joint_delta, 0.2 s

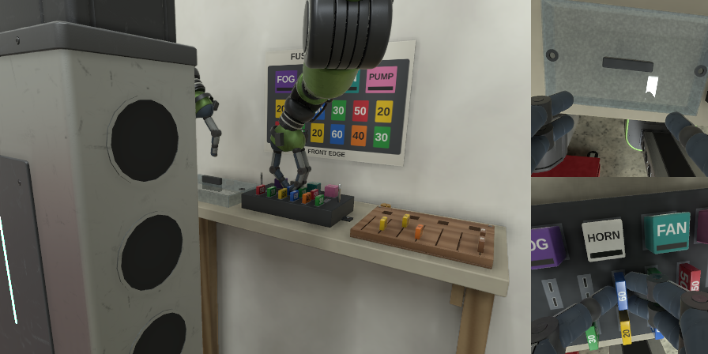R joints -32 8 76 31 -68 116, 448 53 912, 0 -10 -99, -2 -99 10, 5, tips 0 -10 144, 12 13 146, -12 13 146. L joints 27 -4 103 38 -112 72, 405 312 986, 4 1 -100, -1 -100 -1, 80, tips 0 50 145, 12 -48 147, -12 -48 147. Torso joints 834. Base. Camera -296 -344 1118, 83 52 -22, 54 -84 1

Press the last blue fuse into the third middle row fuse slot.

R503494524498482507502t500500499i500501500m500501500 L500499501500500500501t500500501i500500500m500500500 B500500500
